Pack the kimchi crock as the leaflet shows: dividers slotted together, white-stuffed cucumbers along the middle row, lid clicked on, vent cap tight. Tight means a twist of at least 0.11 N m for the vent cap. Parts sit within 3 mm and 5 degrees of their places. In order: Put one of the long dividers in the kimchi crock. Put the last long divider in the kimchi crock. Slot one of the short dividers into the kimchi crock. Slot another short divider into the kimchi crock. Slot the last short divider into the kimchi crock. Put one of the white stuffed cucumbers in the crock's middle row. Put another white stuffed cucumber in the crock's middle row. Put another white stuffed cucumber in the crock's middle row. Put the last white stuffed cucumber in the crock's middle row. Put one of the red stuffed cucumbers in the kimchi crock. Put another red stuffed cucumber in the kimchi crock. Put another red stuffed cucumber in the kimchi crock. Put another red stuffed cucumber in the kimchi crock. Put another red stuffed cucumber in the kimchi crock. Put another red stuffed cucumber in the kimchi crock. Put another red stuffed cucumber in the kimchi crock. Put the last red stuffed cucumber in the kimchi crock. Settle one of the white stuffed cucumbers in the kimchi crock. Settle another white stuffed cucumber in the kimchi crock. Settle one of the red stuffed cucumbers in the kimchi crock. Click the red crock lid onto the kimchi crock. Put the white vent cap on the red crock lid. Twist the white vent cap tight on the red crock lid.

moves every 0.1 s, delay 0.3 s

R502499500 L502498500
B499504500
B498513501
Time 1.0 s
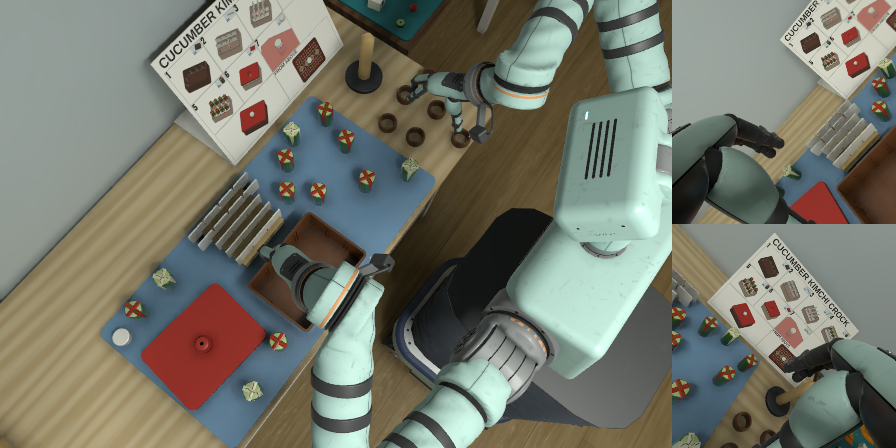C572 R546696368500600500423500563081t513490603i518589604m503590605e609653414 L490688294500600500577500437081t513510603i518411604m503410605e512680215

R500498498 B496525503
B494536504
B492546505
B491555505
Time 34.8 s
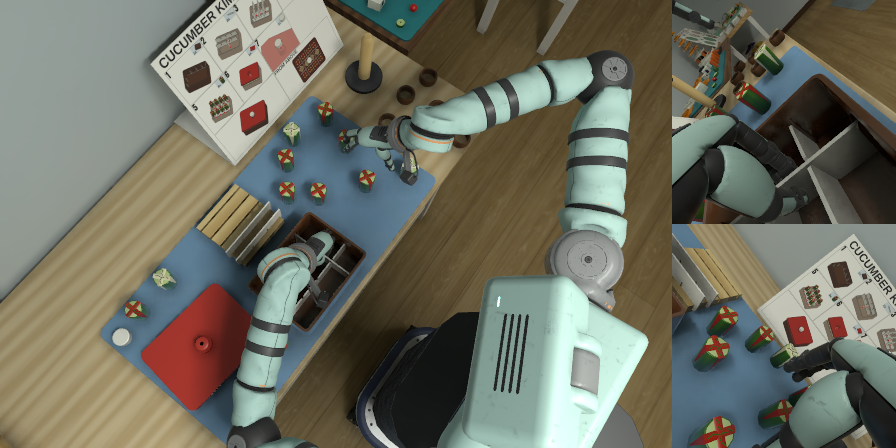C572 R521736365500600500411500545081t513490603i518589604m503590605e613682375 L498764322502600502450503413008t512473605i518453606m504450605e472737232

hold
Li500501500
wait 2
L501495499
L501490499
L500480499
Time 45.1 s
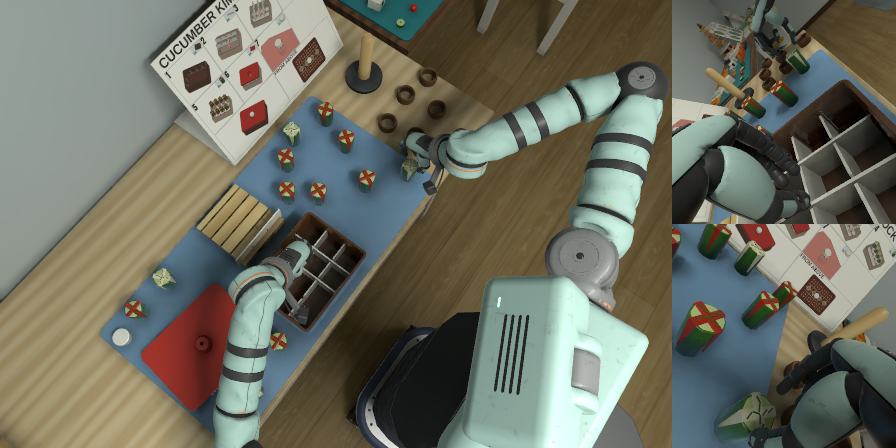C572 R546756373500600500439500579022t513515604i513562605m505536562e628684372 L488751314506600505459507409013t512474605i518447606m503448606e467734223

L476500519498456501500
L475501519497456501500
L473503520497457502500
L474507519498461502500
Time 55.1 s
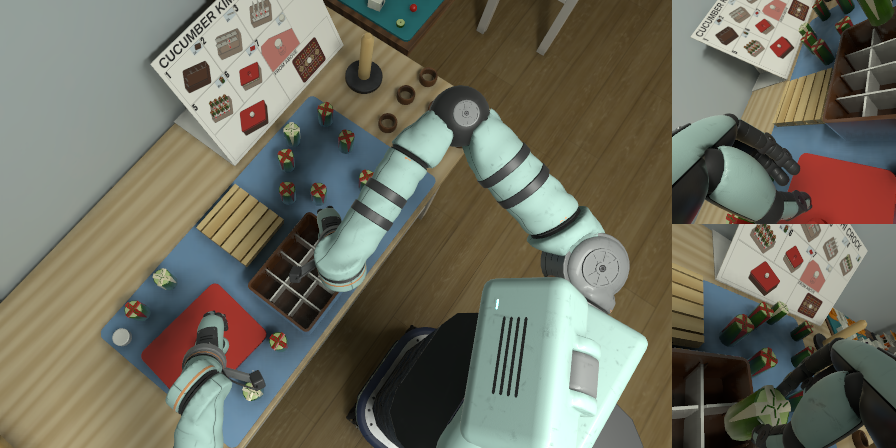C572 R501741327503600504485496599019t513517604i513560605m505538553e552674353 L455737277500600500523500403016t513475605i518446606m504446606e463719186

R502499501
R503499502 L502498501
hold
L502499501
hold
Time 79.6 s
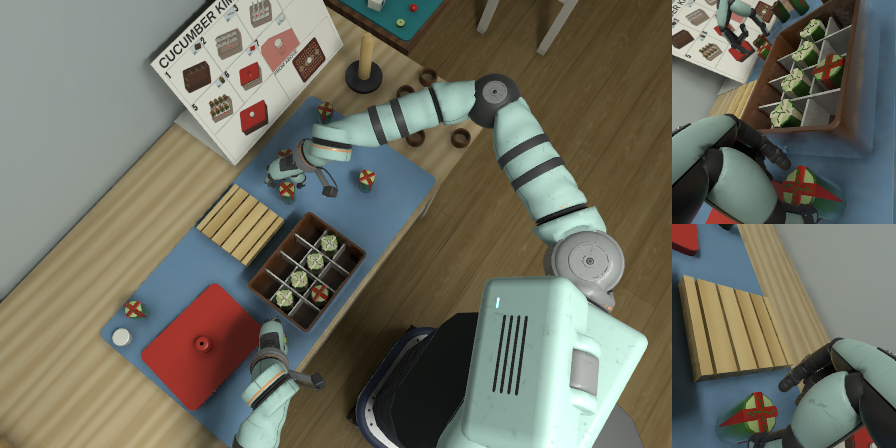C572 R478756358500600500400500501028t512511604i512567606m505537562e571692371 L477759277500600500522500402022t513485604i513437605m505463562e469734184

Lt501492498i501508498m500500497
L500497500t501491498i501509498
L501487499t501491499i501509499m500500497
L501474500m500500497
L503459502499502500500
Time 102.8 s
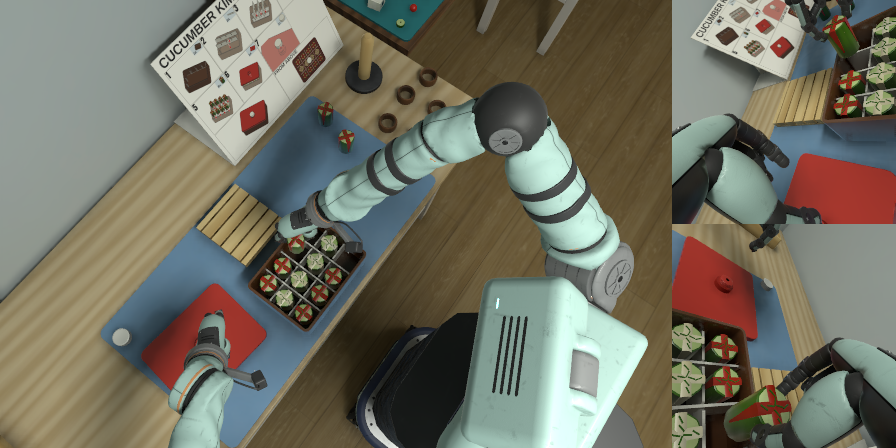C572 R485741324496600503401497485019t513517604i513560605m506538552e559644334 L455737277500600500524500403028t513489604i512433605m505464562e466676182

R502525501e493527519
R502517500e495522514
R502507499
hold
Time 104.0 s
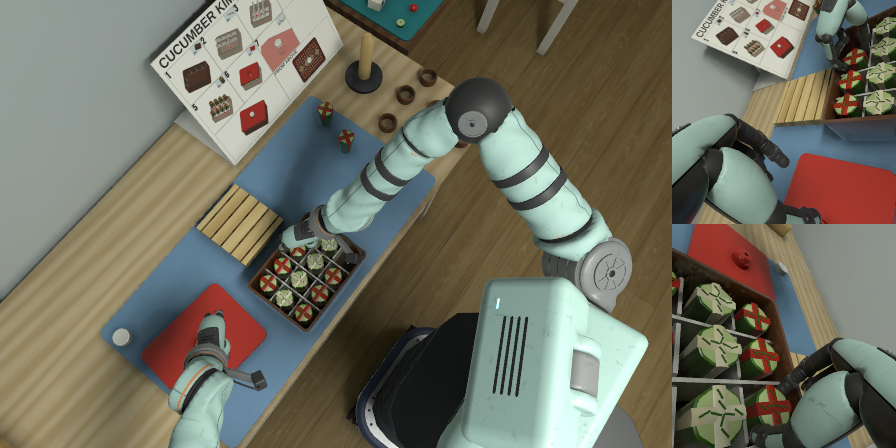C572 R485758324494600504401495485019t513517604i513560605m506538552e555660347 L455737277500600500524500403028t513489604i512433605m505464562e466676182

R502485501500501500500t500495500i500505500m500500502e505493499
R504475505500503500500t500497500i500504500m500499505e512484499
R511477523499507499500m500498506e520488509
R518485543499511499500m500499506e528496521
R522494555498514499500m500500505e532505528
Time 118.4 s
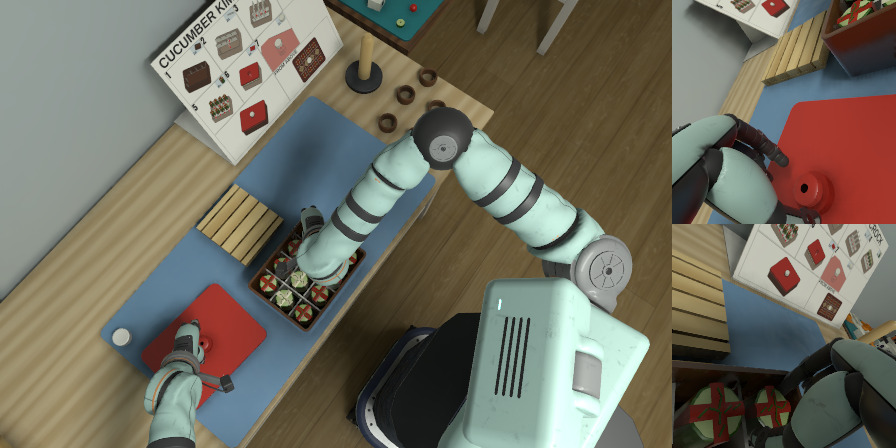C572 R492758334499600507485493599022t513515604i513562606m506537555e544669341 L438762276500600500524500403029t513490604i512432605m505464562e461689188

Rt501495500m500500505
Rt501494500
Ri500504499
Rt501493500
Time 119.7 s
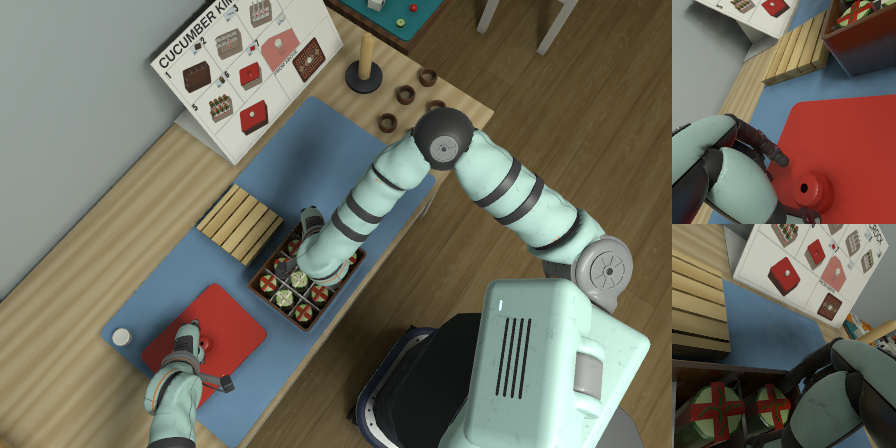C572 R492758333499600506485494599031t513508605i513566605m506537562e544669341 L438762276500600500524500403029t513490604i512432605m505464562e461689188

R530471532498471499500i500498500
R538475540498464498500i500497500
R541480543498462498500i500496500
R540483543498463498500
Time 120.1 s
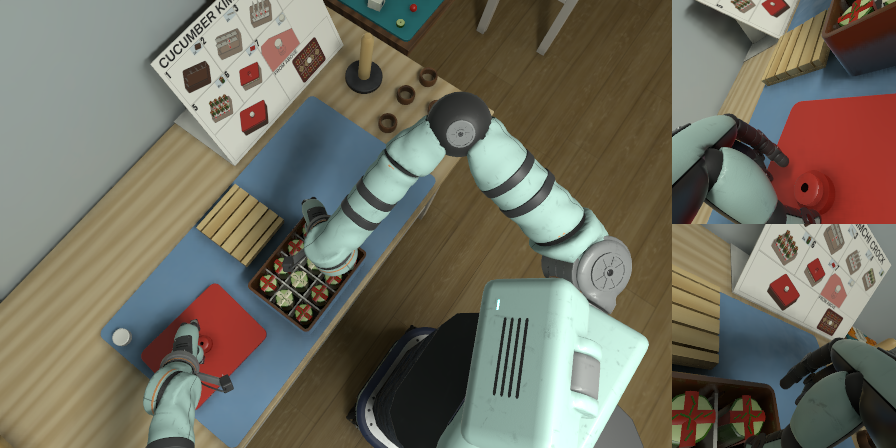C572 R495750337499600505471494596032t513509604i513571605m506537562e552662346 L438762276500600500524500403029t513490604i512432605m505464562e461689188

R537484540498467499500e587517528
R530486532499477500500e568523518
R521490523499486499500e543518509
R511493512500493499500
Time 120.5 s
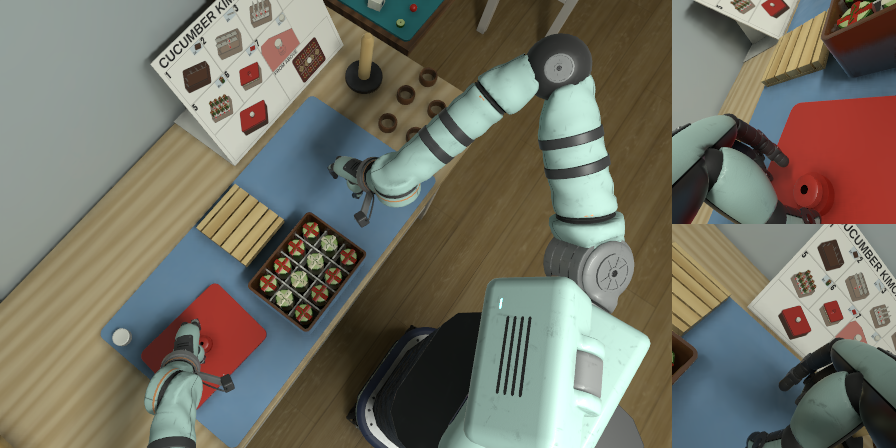C572 R511741355499600502424498565028t513511604i513567605m506537562e588657365 L439762276500600500524500403029t513490604i512432605m505464562e461689188

hold
hold
hold
L501484500t500497500i500503500
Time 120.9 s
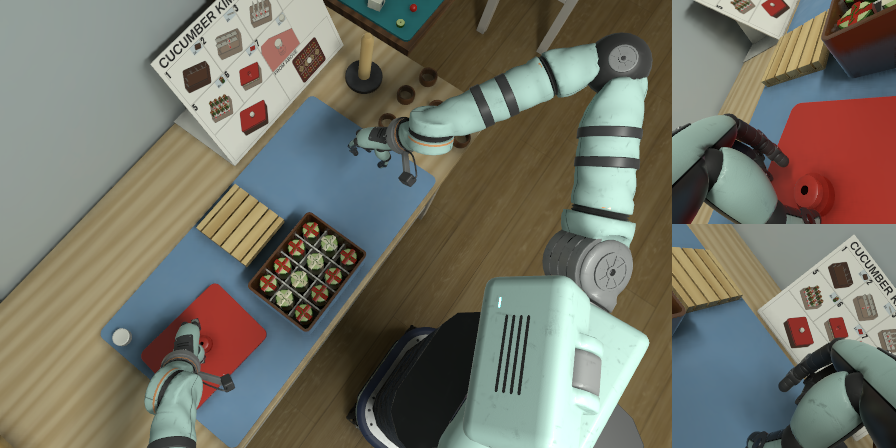C572 R521737366500600500410500544028t513511604i513567605m506537562e610664370 L439762276500600500524500403029t513490604i512432605m505464562e461689188

L504469502t500496500i500504500
L519467511500501500500t500498500i500502500e502483503
L535474521500503500500t500496500i501503500
L546485529500503500500t499500500i501500500
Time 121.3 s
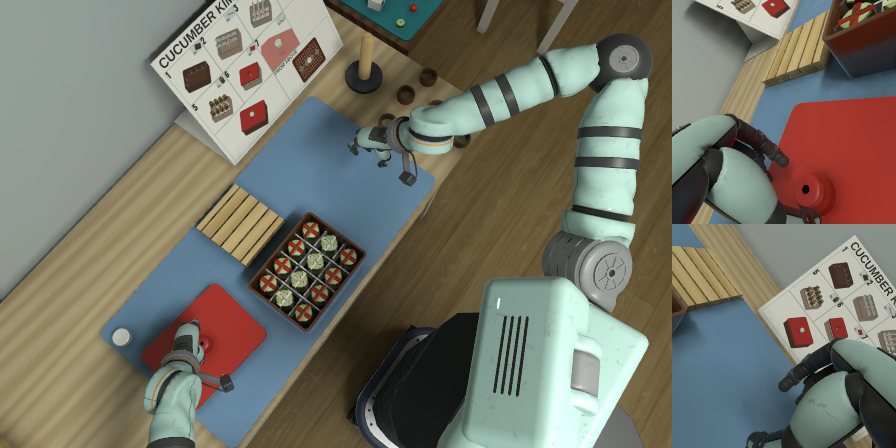C572 R520737366500600500410500544028t513511604i513567605m506537562e610664370 L438759276500600500524500403029t513489604i512432605m505464562e461688187

L553495533500503500500t500501500
L555499535500503500500t500501500i500499500
L556499535500503499500
L556498534500503499500e499498548
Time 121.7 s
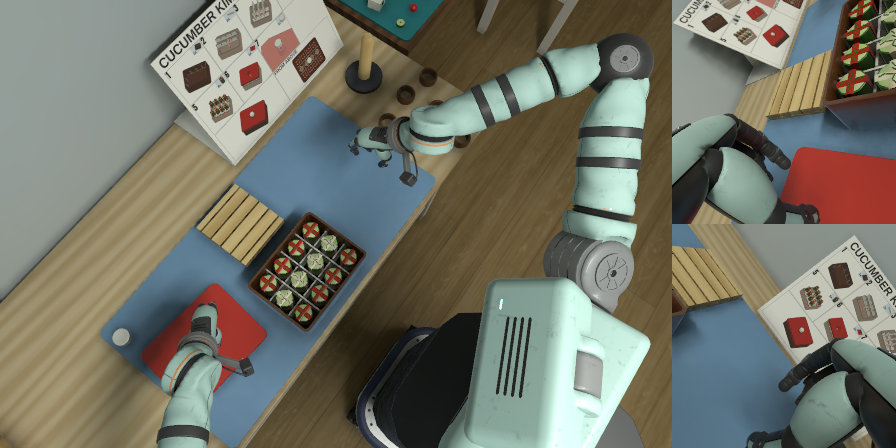C572 R521737365500600500410500544028t513511604i513567605m506537562e610664370 L451749284500600500521500402023t513486604i513435605m505464562e461682192

L553500531501502500500
L539507523501502500500
L523513513
L510510505
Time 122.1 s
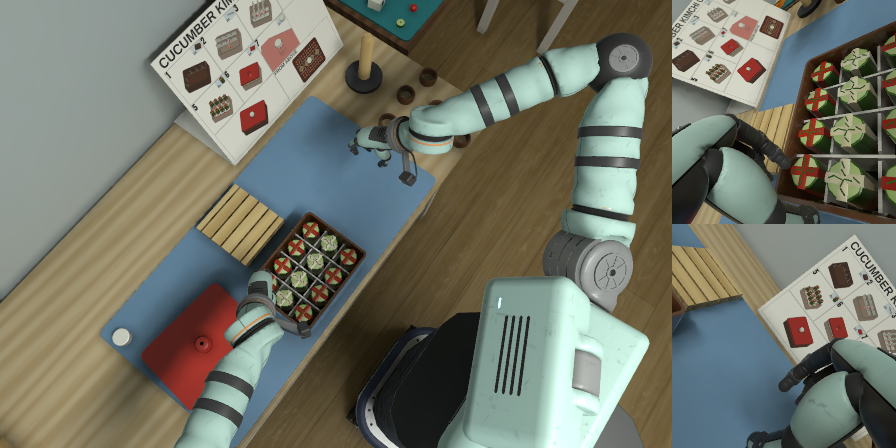C572 R521737366500600500410500544028t513511604i513567605m506537562e610664370 L475749300500600499516499401025t513487604i513435605m505464562e460681210

hold
hold
hold
hold
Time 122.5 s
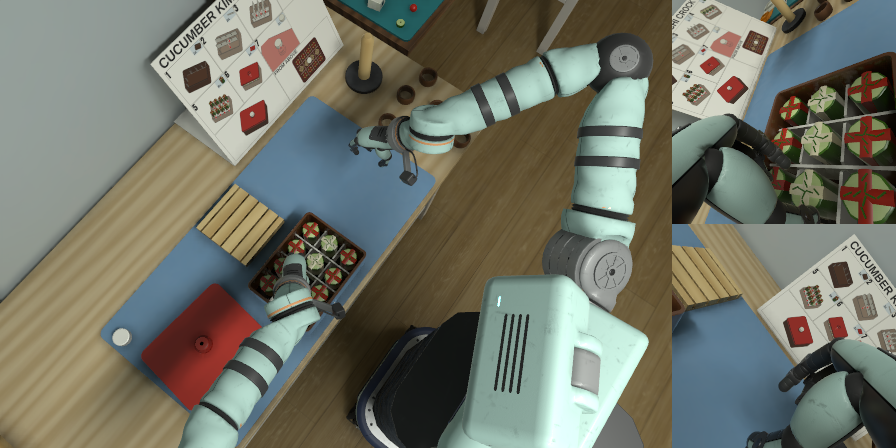C572 R521737366500600500410500544028t513511604i513567605m506537562e610665370 L487753308500600500515500401025t513487604i513435605m505464562e460685221

L500501499
L500504499
L500504498
L500504498
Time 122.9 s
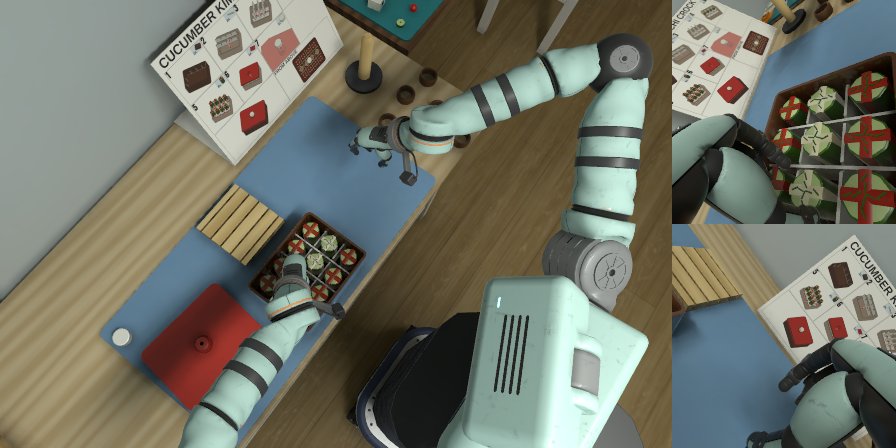C572 R521737366500600500410500544028t513511604i513567605m506537562e610665370 L487753308500600500515500401025t513487604i513435605m505464562e460685221

L501504499
L501504499
L500504499
L501504499
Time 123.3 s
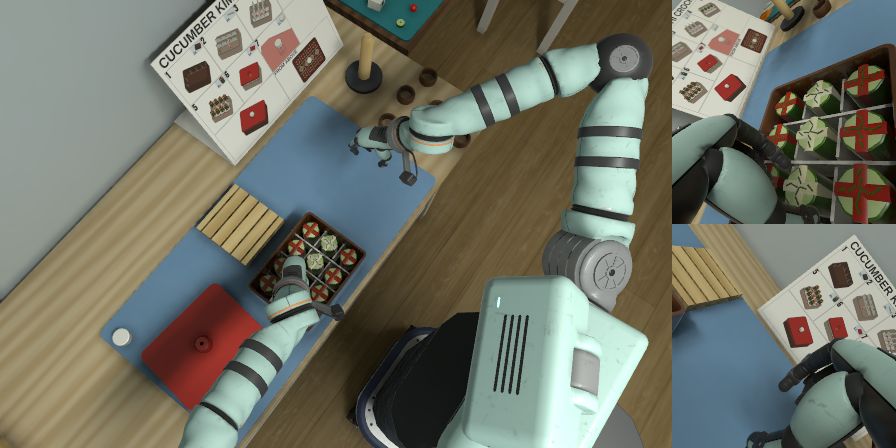C572 R521737366500600500410500544028t513511604i513567605m506537562e610665370 L487756307500600500515500401025t513487604i513435605m505464562e460686221

hold
hold
hold
L500498499t500495500i500505500
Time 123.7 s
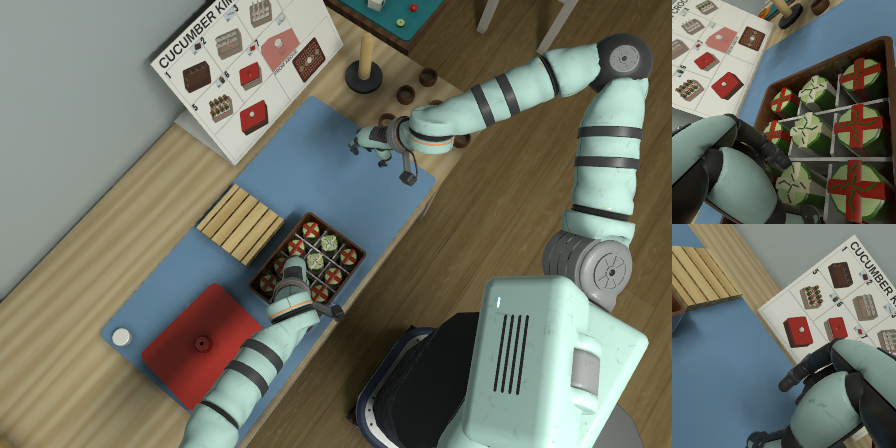C572 R521737366500600500410500544028t513511604i513567605m506537562e610665370 L487758308500600500515500401025t513487604i513435605m505464562e459688221

hold
Lt500495500i500505500
Lt500501500i500501500
L500497499t500496499i500505499m500500499
L501496499t501492498i501509498m500500498
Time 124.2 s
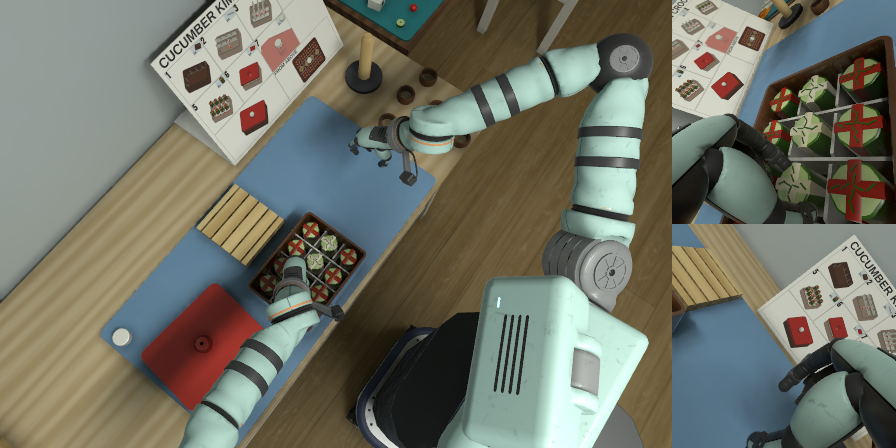C572 R521737366500600500410500544028t513511604i513567605m506537562e610665370 L487758308500600500515500401021t513484604i513437605m505464562e459688221

L502496498t501490498i501510498m500500497
L503498498t501490498m500500497
L502500498t500491499m500500497
L502501499m500500497
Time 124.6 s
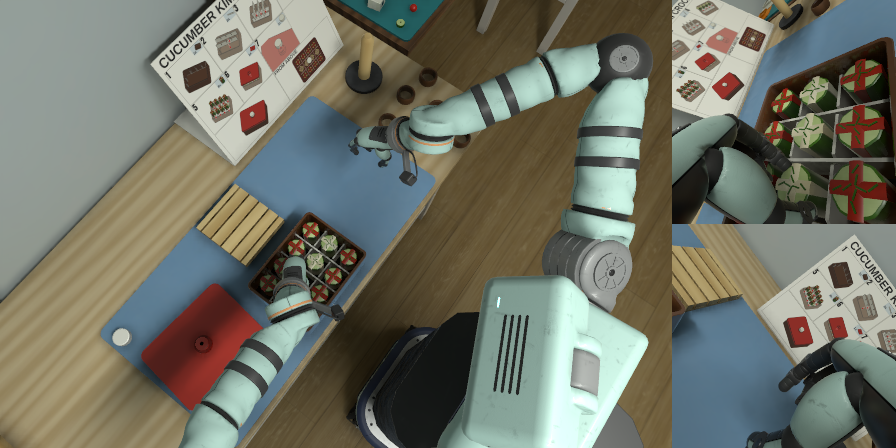C572 R521737366500600500410500544028t513511604i513567605m506537562e610665370 L487757308500600500515500401019t513483604i513439605m505464561e459688221

L501500499
Lm500500497
hold
hold
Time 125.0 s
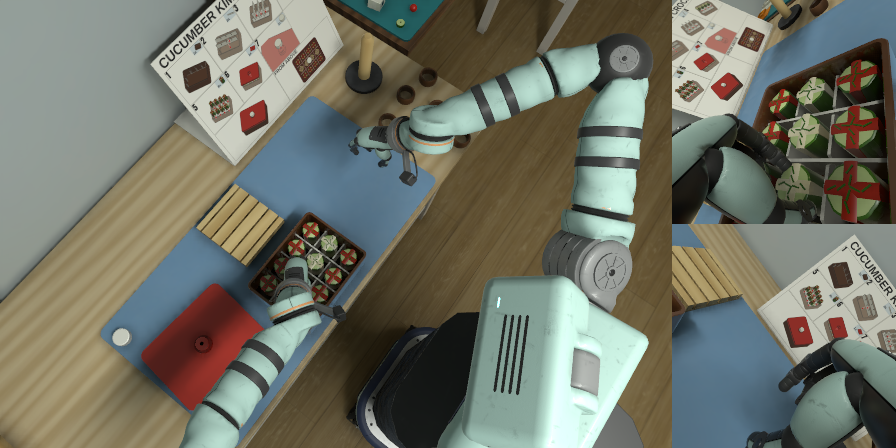C572 R521737366500600500410500544028t513511604i513567605m506537562e610665370 L487758307500600500515500401018t513482604i513440605m505464557e459688221

L501499499t500496499i500505499
Lt500501500i500501500m500500501
Li500499500
L500499499t500501500i500498500
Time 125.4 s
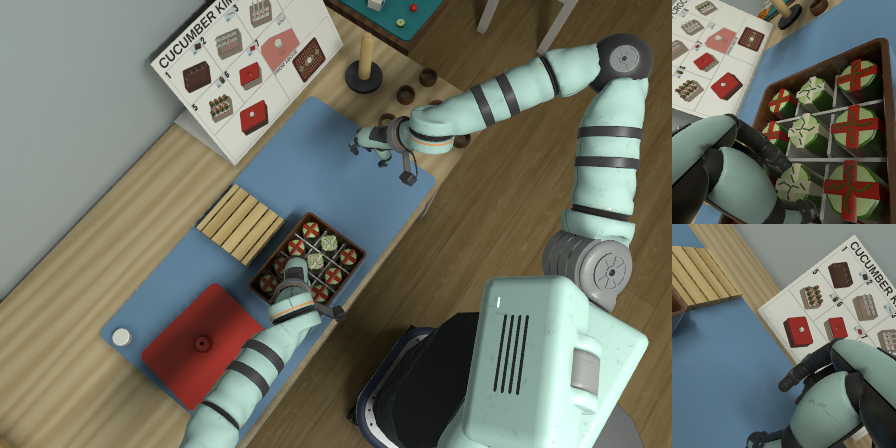C572 R521737366500600500410500544028t513511604i513567605m506537562e610665370 L487758307500600500515500401018t513482604i513439605m505464555e459688221

Lt500502500i500498500
L500497499t500503500i500497500
L501487499t500505500i500495500m500500503
L499478496499500501500i500496500m500500504
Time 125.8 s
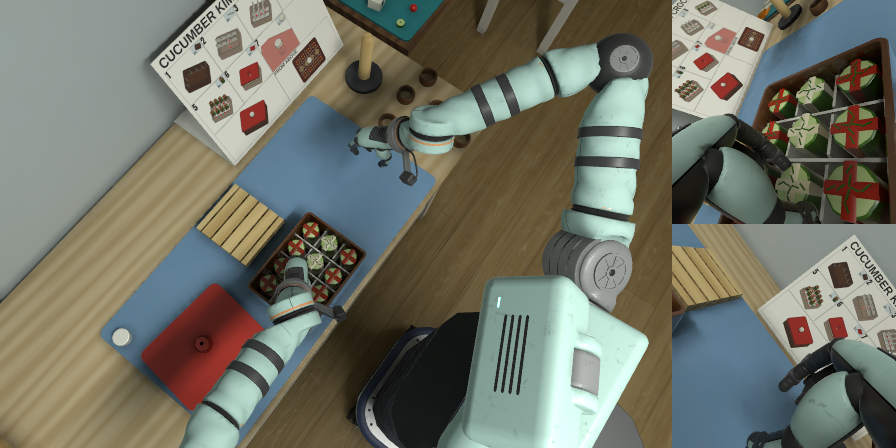C572 R521737366500600500410500544028t513511604i513567605m506537562e610665370 L487758307500600500515500401021t512484604i513437605m505464556e459688221

L489478485498500502500t500502500i500498500m500500505
L480484475497500502500
L483498477m500500502
L490510486498500501500m500500501
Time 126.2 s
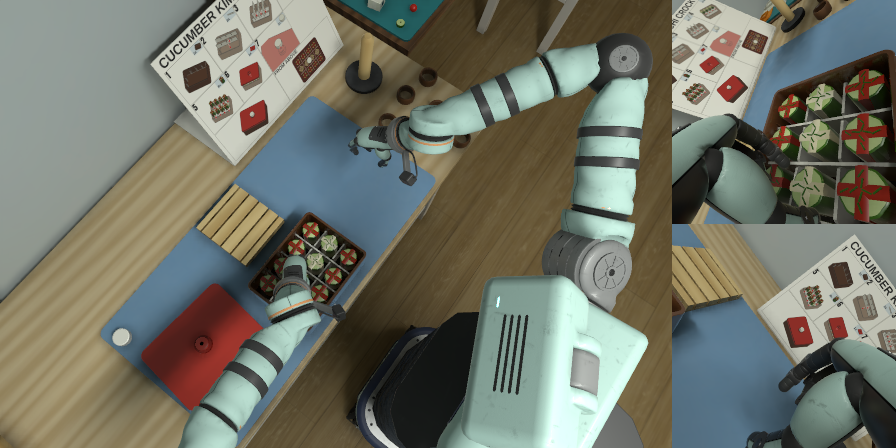C572 R521737366500600500410500544028t513511604i513567605m506537562e610665370 L486752306499600499515499401027t512488604i513433605m505464559e460685220

L495509494
L499502498m500500501
hold
hold
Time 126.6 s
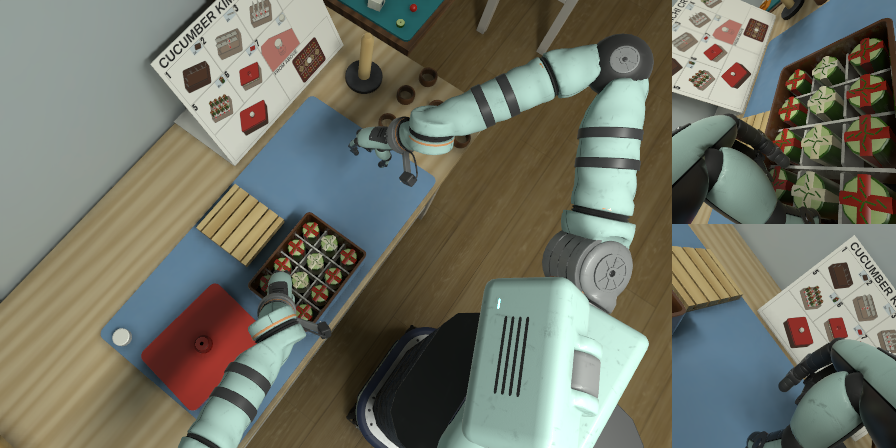C572 R521737365500600500410500544028t513511604i513567605m506537562e610665370 L480753298497600496515497401027t512488604i513433605m505464562e459683212

Lt501498500i500502500
L501501499t501495500i500504500m500500499
L501504499t500498500i500502500m500499500
L500504499t500496500i500503500
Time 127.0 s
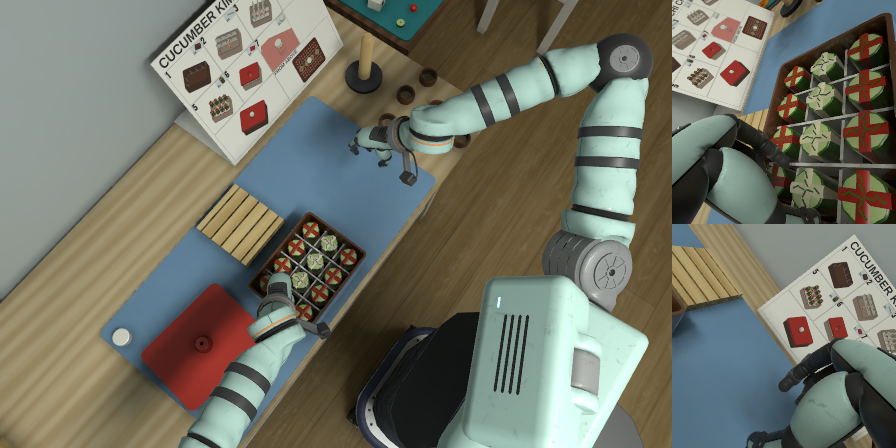C572 R521737366500600500410500544028t513511604i513567605m506537562e610665370 L480753298497600496515496401027t512488604i513433605m505464562e459683211

L500504499t500501500i500499500
L501504499
L501504499501500500500
L501505499t499503500
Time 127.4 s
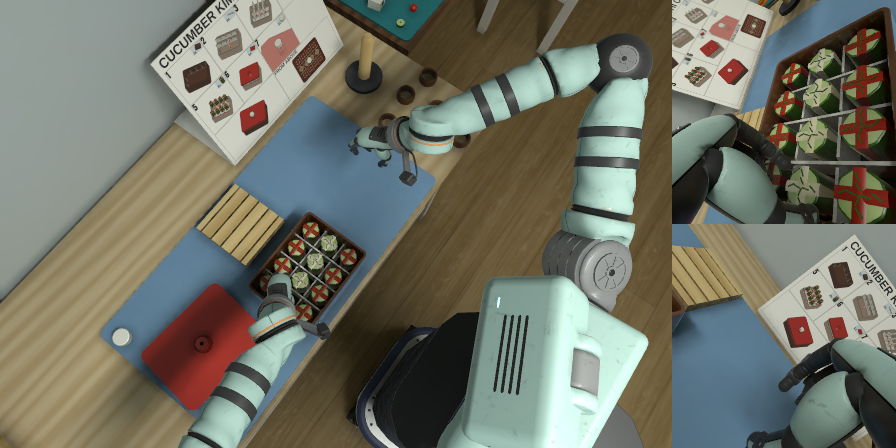C572 R521737366500600500410500544028t513511604i513567605m506537562e610665370 L480755298497600496515496401023t513485604i513436605m505463562e459684212

L500504499
Le500500502
Lt498503500
hold
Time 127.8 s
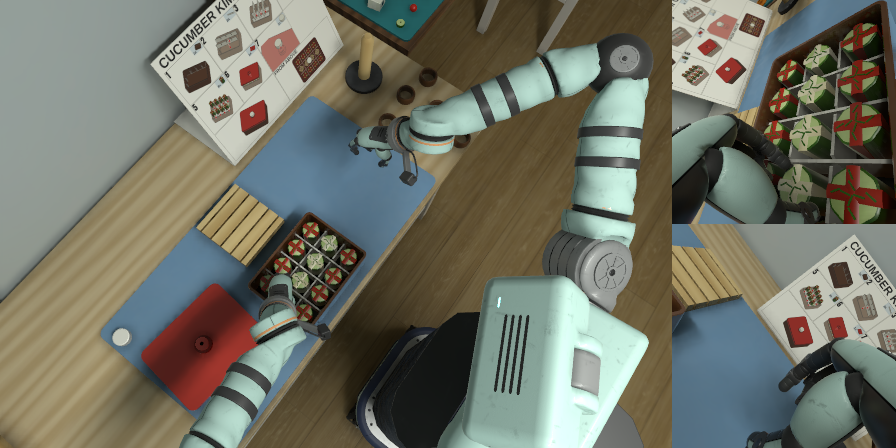C572 R521737366500600500410500544028t513511604i513567605m506537562e610665370 L480758298497600496515497401023t514485604i513435605m505463562e459686212

Lt497504500
L501499498500500500500t498496500i500505500
hold
L500499498t499496500
Lt500499500i500501500
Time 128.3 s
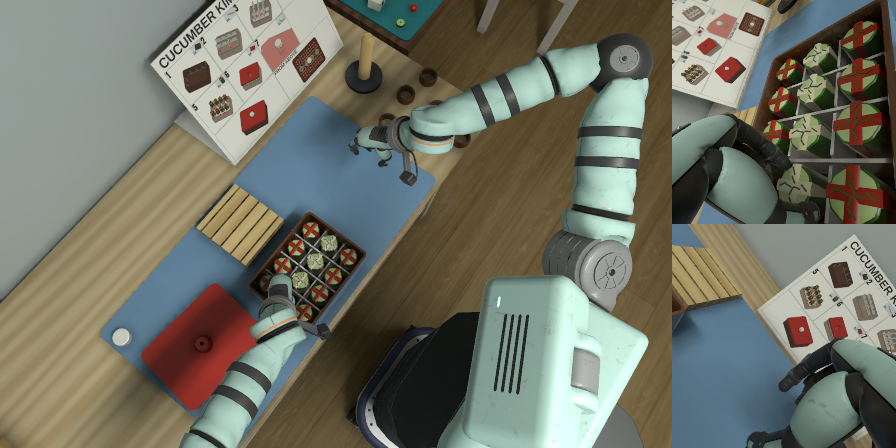C572 R521737366500600500410500544028t513511604i513567605m506537562e610665370 L480758298497600496515497401023t514485604i513435605m505463562e459686212

Lt500496499i501505499m500501499
Lt500492498i501510498m500500497
hold
Lt500491498m500500497
L501498499t499495499i500506499m500500497
L501497499t499497500i500504500
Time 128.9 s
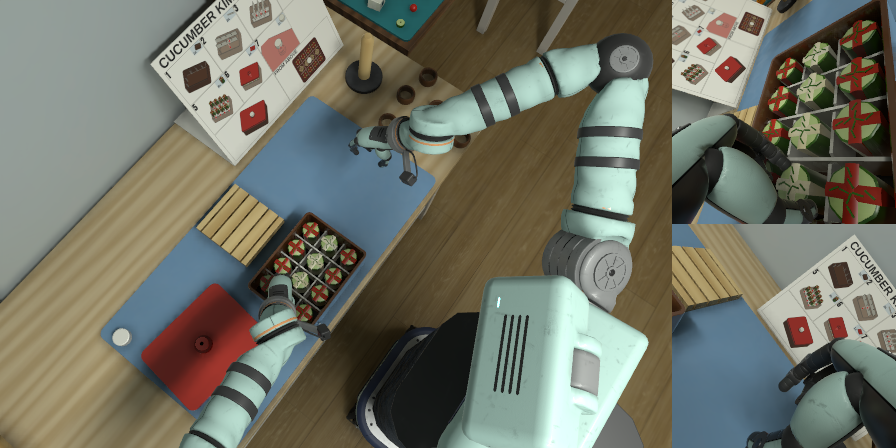C572 R521737366500600500410500544028t513511604i513567605m506537562e610665370 L480758298497600496515497401018t514482604i513439605m505463561e459686212

L501496499m500500497
L502496499t500497500
L503498499m500500499
L502500499
L501501499
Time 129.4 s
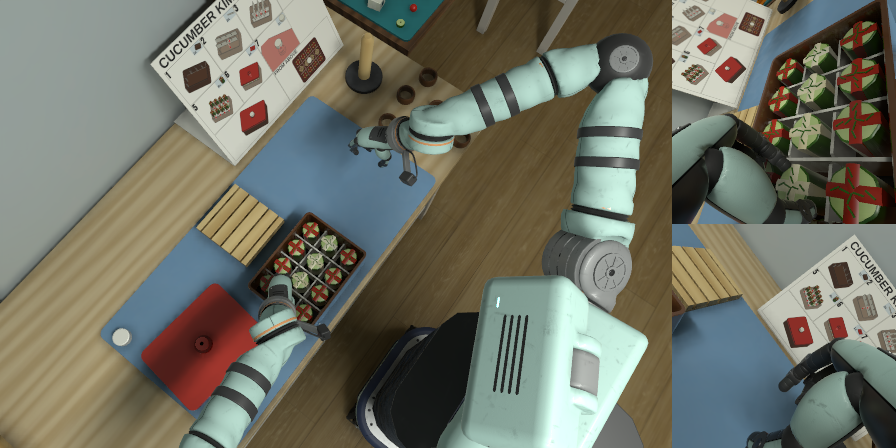C572 R521737366500600500410500544028t513511604i513567605m506537562e610665370 L480757298497600496515497401019t513482604i513439605m505463557e459685212

hold
hold
Li500503499m500500501
L501499499t500499500i500501500
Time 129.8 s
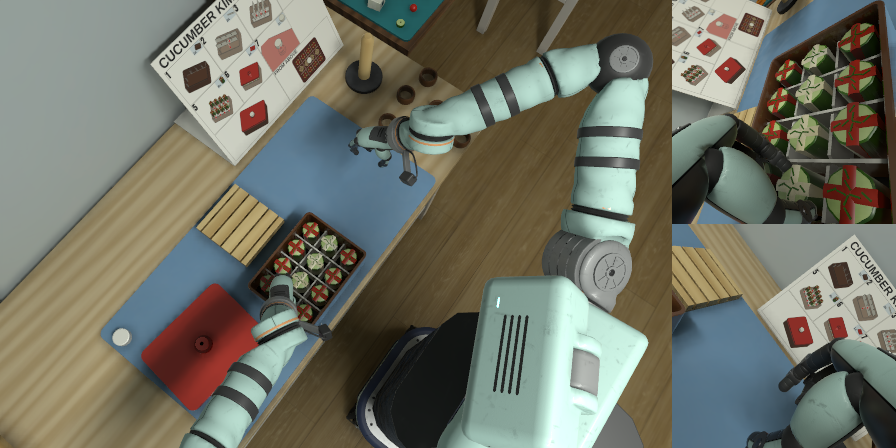C572 R521737366500600500410500544028t513511604i513567605m506537562e610665370 L480758298497600496515497401019t513483604i513439606m505463556e459686212

L501500499t500501500i500499500m500500499
Li500499500m500500499
L500499499t500502500i500498500
Lt500503500i500497500
Lt500506500i500495500m500500501
Lt499507500m500500504
Lt499507500m500500505
Li500499500m500500505
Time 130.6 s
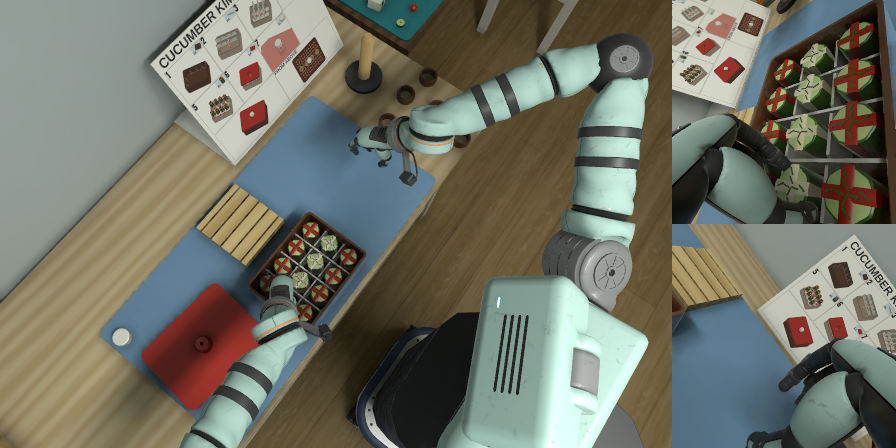C572 R521737366500600500410500544028t513511604i513567605m506537562e610665370 L480758298497600496515497401022t513484605i512436605m505463556e459686212

Lt498507500
Lt498507500
Lt498508500m500500501
hold
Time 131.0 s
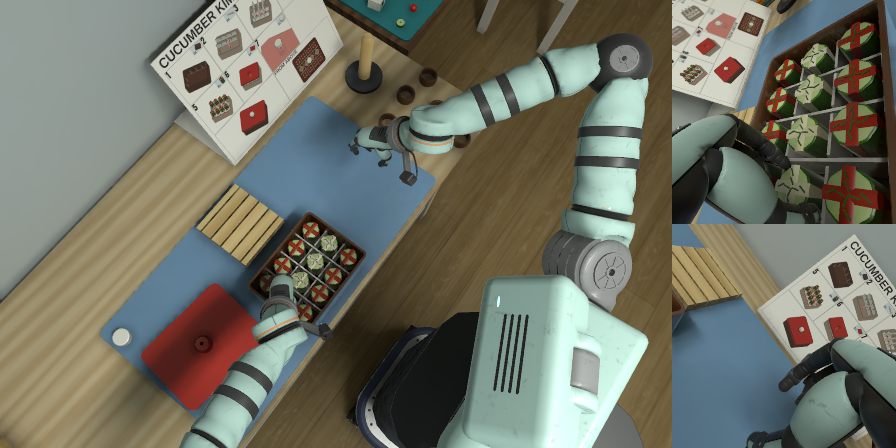C572 R521737366500600500410500544028t513511604i513567605m506537562e610665370 L480758298497600496515497401025t514486604i512434605m505463560e459686212

Lt497508500i501498500
Lt497508499
L500498497
L500490497500496500500t496509499
L500481498501489500500i499500500
L499480499502476501500t495508500i499501500
L498484500502462502500t498501500
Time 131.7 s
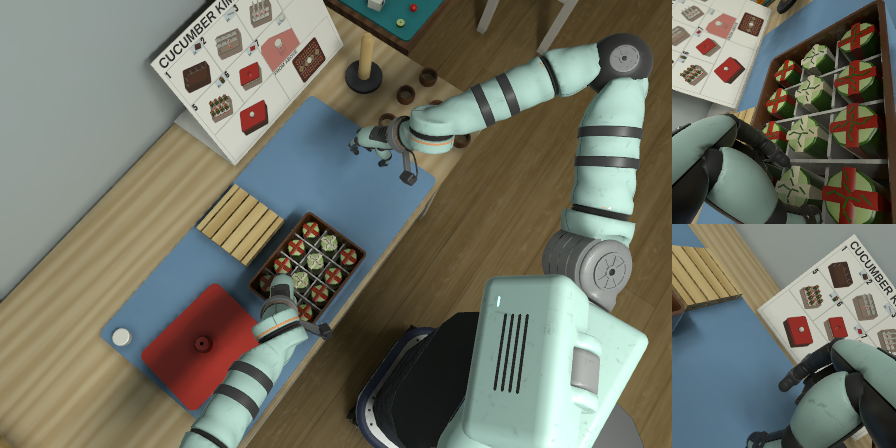C572 R521737366500600500410500544028t513511604i513567605m506537562e610665370 L481758298497600496515497401027t514488604i513432605m505463562e459686212

L496487504503455502500t501495501i500501500e508483533
L494491506503454502500t502493501e513482542
L492494508503453503500e516484546
L491496508502453503500e521485549
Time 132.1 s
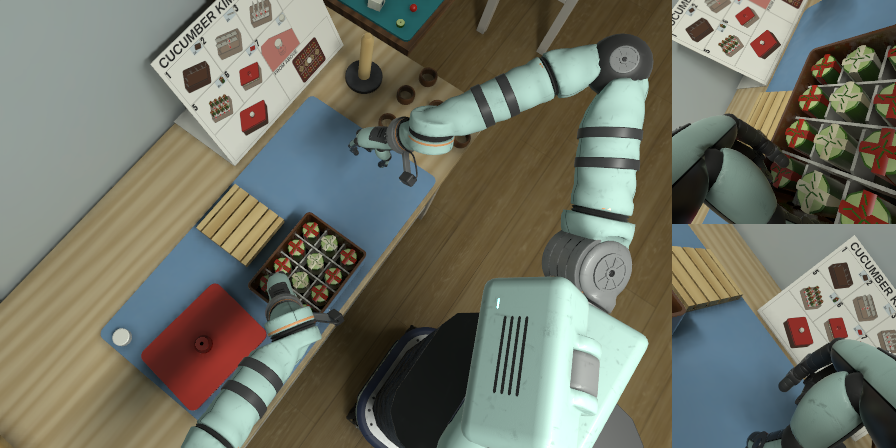C572 R521737365500600500410500544028t513511604i513567605m506537562e610665370 L480751298497600497549499413035t510496604i512433605m505463562e460681216

L489498508502454503500t501499500e525485548
L489500509502456503500
L491506507502467503500
L493511505501482502500
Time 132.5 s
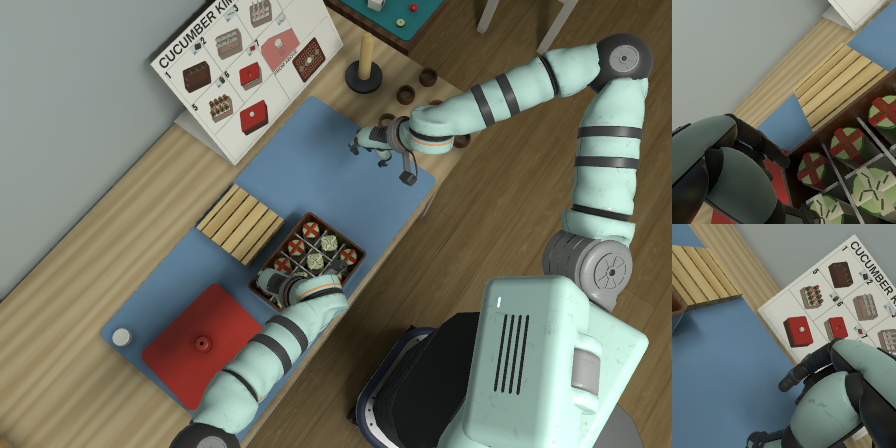C572 R521737366500600500410500544028t513511604i513567605m506537562e610664370 L477749301497600499590503457029t512489605i513433605m505463562e466674234

L496509502501492501500
hold
L500499498500500500500
hold
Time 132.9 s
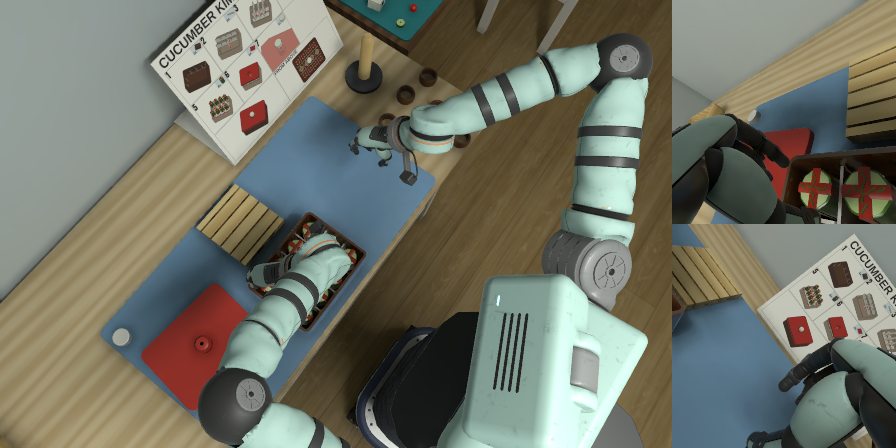C572 R521737366500600500410500545028t513511604i513567605m506537562e610665370 L472752305494600499599506513028t512489605i513433605m505463562e474672248

hold
Lt500498500i500502500
L500500499t500497500i500504500
L500503499t500499500i500502500
